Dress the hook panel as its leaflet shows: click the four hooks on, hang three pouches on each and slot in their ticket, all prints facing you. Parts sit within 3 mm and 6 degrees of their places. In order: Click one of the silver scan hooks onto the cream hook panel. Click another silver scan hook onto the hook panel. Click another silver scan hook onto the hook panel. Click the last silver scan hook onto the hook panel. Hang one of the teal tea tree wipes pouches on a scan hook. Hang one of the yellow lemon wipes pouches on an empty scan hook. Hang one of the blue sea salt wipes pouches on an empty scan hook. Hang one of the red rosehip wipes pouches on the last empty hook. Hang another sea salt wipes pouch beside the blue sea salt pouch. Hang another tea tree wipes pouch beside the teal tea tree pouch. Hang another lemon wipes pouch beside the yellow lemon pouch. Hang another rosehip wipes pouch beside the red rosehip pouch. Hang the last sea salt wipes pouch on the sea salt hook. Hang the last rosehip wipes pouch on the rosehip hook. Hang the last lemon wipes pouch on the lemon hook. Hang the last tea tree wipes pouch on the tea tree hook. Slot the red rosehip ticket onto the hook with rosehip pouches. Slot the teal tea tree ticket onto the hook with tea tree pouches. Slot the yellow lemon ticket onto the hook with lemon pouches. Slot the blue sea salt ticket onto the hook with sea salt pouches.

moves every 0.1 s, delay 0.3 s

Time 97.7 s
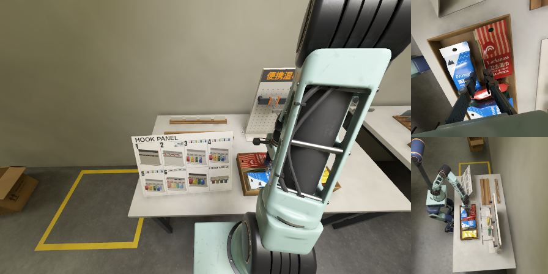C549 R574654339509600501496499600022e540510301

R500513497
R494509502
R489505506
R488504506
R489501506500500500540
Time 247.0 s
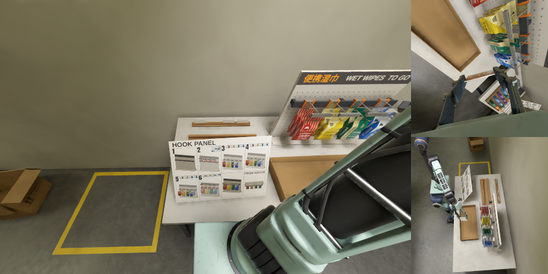C549 R659588326544584532522455587077e552502271

R481485521483468500500
R479487523484468502500
R478489524485469503500
R475491527485468504500
R474494528486468505500
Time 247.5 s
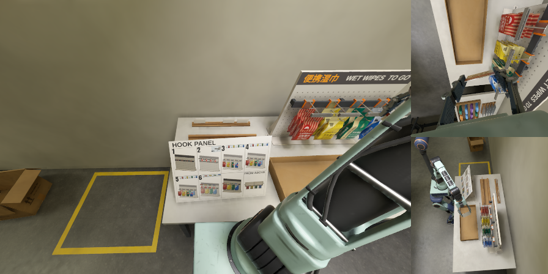C549 R651577336528594521460492591077e556504276

R473498531486467505500
R472502533487467506500
R470508536488468507500
R472515538489470508500
R477524537492476507500
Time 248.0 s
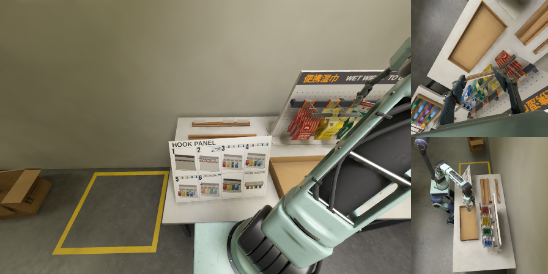C549 R639573349514599507418507557077e564511288

R484530531495484505500
R490525522497491503500
R495517514499496501500
R499509506500499500500
hold
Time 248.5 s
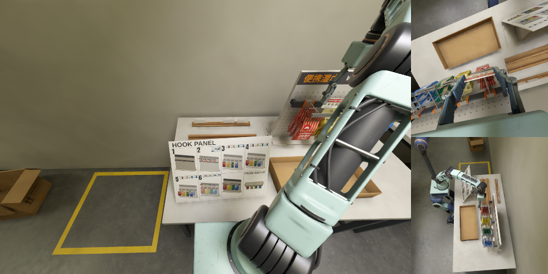C549 R625581369501600490400502506077e572525307

hold
R500499500
hold
hold
hold
hold
